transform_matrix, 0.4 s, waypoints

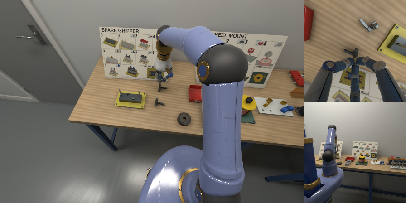R 507 292 115, 0 0 -100, -14 99 0, 5, tips 0 -11 146, 10 6 146, -8 5 147. Base. Head 19 57. Camera 7 174 664, 52 18 -83, 33 -94 0
matrix: -0.990 -0.139 0.002 0.507 -0.139 0.990 -0.001 0.292 -0.002 -0.001 -1.000 0.115; gripper: 0.005; thumb: 0.000 -0.011 0.146; index: 0.010 0.006 0.146; middle: -0.008 0.005 0.147
base: 0.000 0.000 0.000
head: 0.335 0.987

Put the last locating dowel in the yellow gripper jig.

matrix: -0.943 -0.333 -0.001 0.425 -0.333 0.943 0.000 0.425 0.001 0.001 -1.000 0.091; gripper: 0.000; thumb: 0.000 -0.005 0.143; index: 0.002 0.002 0.142; middle: 0.000 0.000 0.142
